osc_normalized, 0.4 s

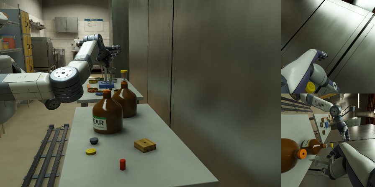R 588 104 332, 60 23 -76, -17 97 16, 20, tips 15 22 124, 15 69 125, 7 45 62, -10 42 56, -22 41 51. L 643 367 420, 83 -56 0, -52 -77 -36, 96, tips 15 12 123, 21 -106 124, 4 -106 125, -13 -107 122, -28 -104 102. Camera 462 -1131 479, 22 95 -21, 97 -22 0

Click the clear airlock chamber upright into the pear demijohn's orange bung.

[-0.127, 0.116, -0.097, -0.146, -0.186, 0.217, 0.91, 0.000, 0.000, 0.000, 0.000, 0.000, 0.000, 0.000, 0.000, 0.000, 0.000, 0.000, 0.000, 0.000, 0.000, 0.000, 0.000, 0.000, 0.000, 0.000, 0.000, 0.000, -1.00, 0.000, 0.000, 0.000, 0.000, 0.000, 0.000, 0.000, 0.000, 0.000, 0.000, 0.000, 0.000, 0.000, 0.000, 0.000]
